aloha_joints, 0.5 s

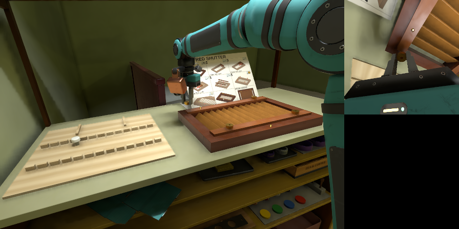R joints -19 11 87 0 82 -127, 732 236 96, 0 0 -100, -56 -83 0, 25. Base. Camera -43 322 346, 93 -2 -37, -4 -100 -7
[-0.336, 0.194, 1.516, 0.005, 1.429, -2.210, 0.22, 0.000, 0.000, 0.000]

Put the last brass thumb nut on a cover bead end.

[-0.244, 0.194, 1.543, 0.003, 1.400, -2.587, 0.00, 0.000, 0.000, 0.000]
